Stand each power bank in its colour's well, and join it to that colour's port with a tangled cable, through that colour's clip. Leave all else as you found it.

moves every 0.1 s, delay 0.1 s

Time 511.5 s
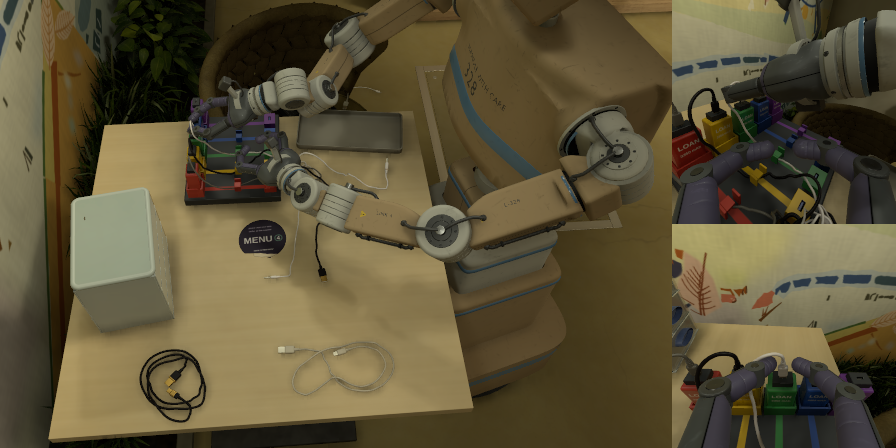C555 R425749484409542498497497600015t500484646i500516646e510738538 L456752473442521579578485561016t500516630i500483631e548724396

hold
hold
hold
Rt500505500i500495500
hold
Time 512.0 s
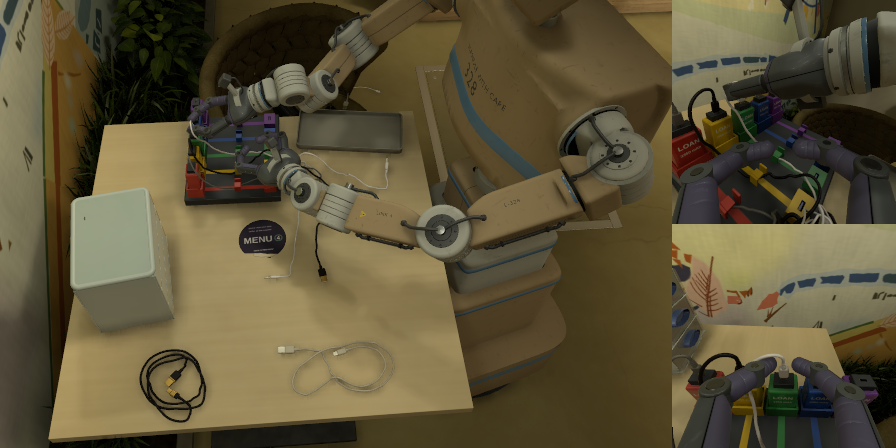C555 R425749484409542494494500600014t500484646i500516646e513741540 L456752473442521579578485561016t500516630i500483631e548724396

Rt500505500
Rt500503500i500495500
Rt500508497i500489496
Rt500519490i500473485
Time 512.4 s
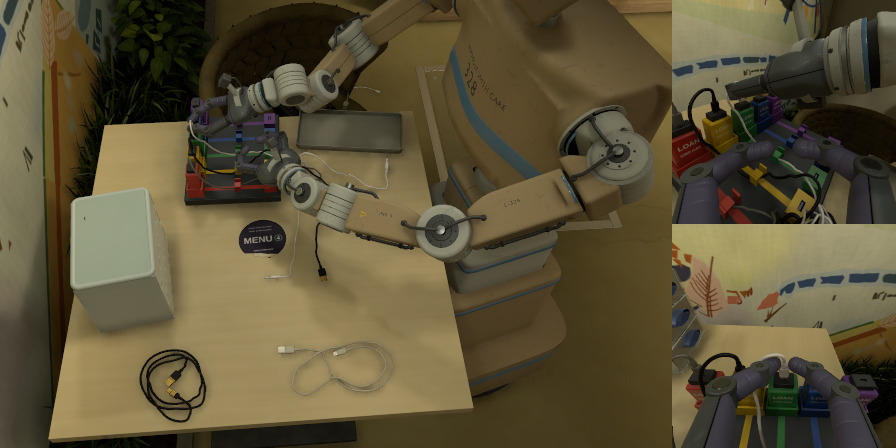C555 R425749484409541494494500600006t500489647i500512647e513741540 L456752473442521579578485561016t500516630i500483631e548724396

Rt500527485i500463476
Rt500526484i500464475
Rt500528481i500460470
Rt500531478i500456464
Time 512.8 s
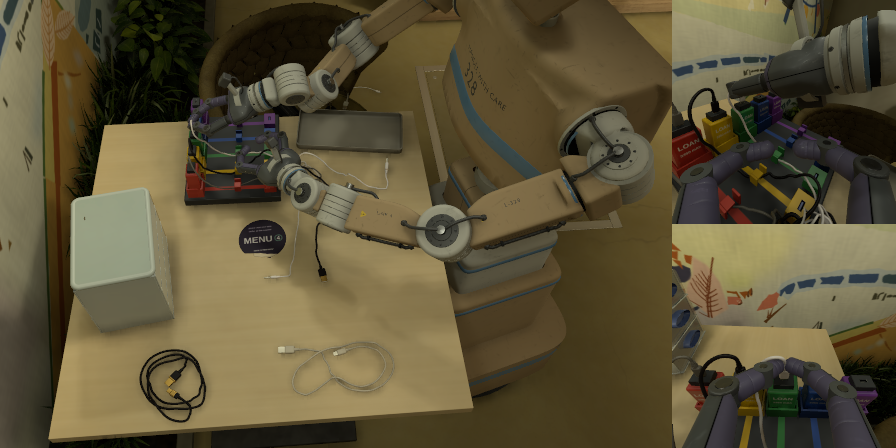C555 R425749484409541494494500600000t500493645i500508645e512741540 L456752473442521579578485561016t500516630i500483631e548724396

Rt500534474i500453458
Rt500537471i500450452
hold
Rt500536471
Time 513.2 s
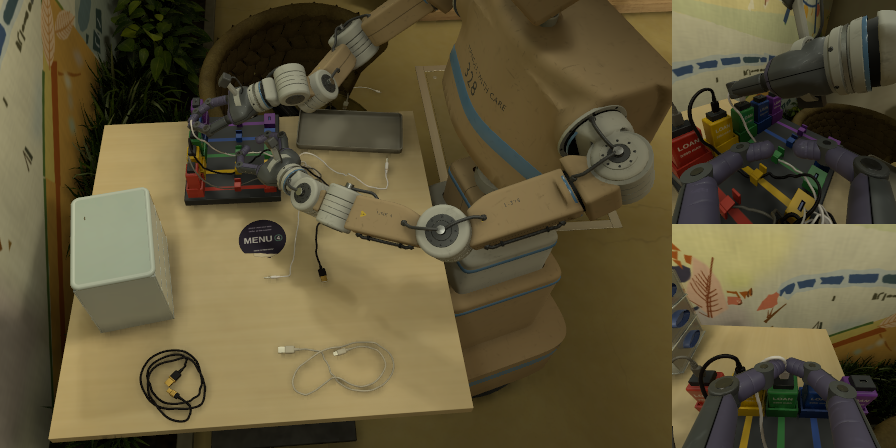C555 R425749485409541494494500600000t500494644i500508645e512741540 L456752473442521579578485561016t500516630i500483631e548724396

R502501499
R502503499
R502504499
R502506500
R502508500
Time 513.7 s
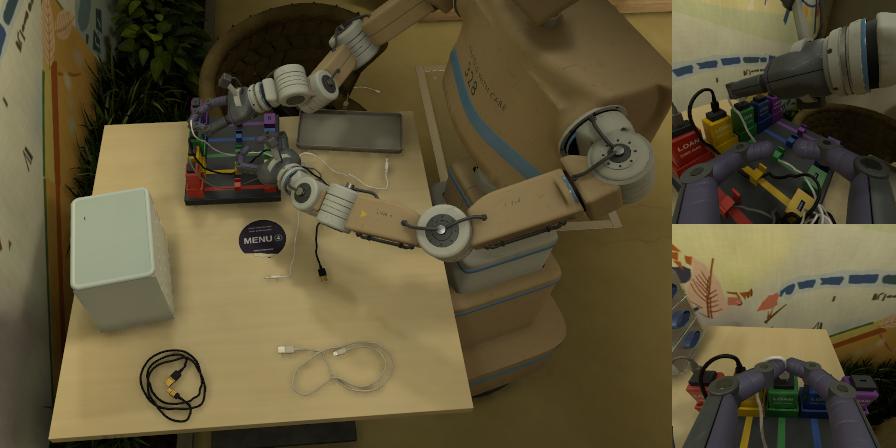C555 R425749484409541494494500600000t500494644i500508645e513741540 L456752473442521579578485561016t500516630i500483631e548724396

R502509500
R501511500
R501512499
R502514500
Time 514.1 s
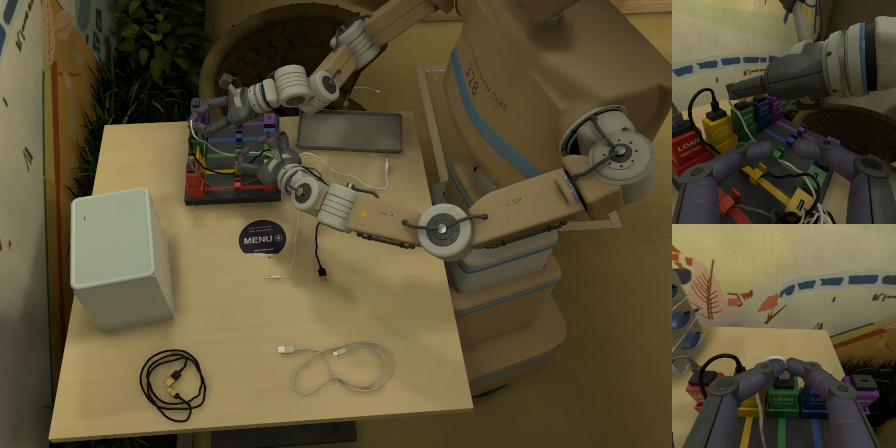C555 R425749484408540494494501600000t500495644i500508645e513741539 L456752473442521579578485561016t500516630i500483631e548724397

R502512500e502502501
R503514500
R502515500
hold
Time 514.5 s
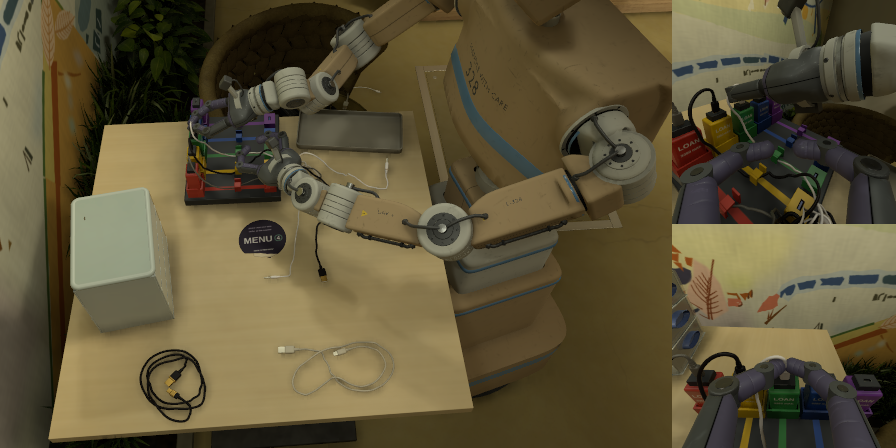C555 R424750484408539494494501600000t500495644i500508645e513741540 L456752473442521579578485561016t500516630i500483631e548723397

hold
R503513500t500535472i500450453 L502495498t500501500
R502511500t500527481i500459468 L505490494
R502508500t500508495i500482491 L510485488498501502500
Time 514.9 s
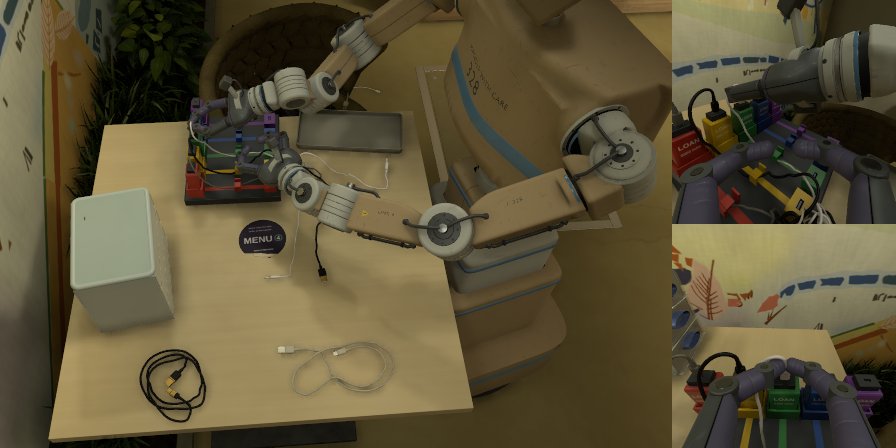C555 R424750484408539494494501600000t500495644i500508645e513741540 L456751473442521579578485561016t500517630i500483631e548723396

R502504500t500493502i500504501 L516481481495503505500
R502502499t500491502i500507502 L523483471490506511500
R502500499t500490502i500508502 L529487464486508516500
R505498499t500492502i500506502 L534490458482510520500e522487449
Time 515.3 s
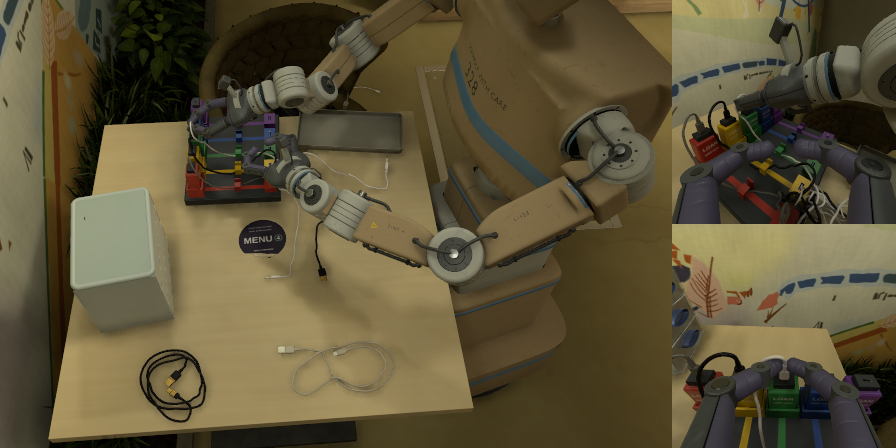C555 R424750484409541494494500600002t500491644i500509645e513741539 L461746466443522579580492560017t500517630i500483631e552723382

R508495500i500502501 L538491455480512523500e525482450
R512495501t500499501i500499500 L538493455481513523500e528481455
R516494502 L538495454481514524500
R519492503t500502500 L538497453481514524500
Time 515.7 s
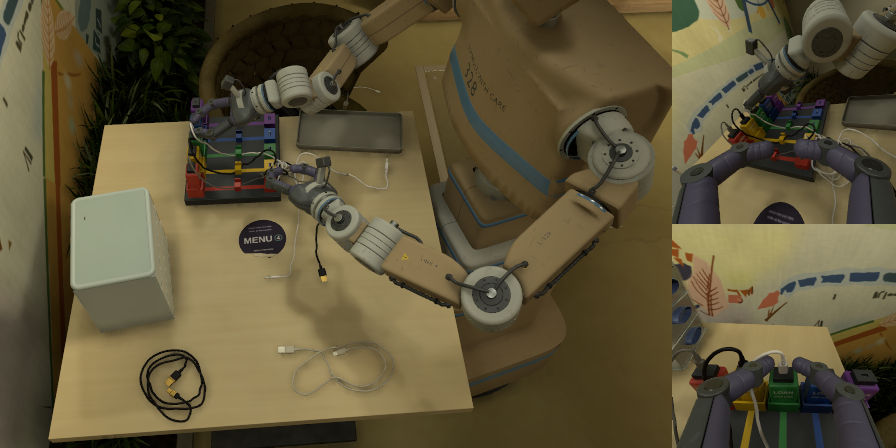C555 R427750484409541494494500600017t500482647i500516647e512740541 L477742445448527581583537542017t500517630i500483631e562717359

R521488503t500502499 L538499454481515524500
R525484504500500498500t500502499e478468509 L538504455481515524500
R529482504500500495500e472453511 L538506456482515524500
R533483505501501491500e476453508 L538507457483515524500
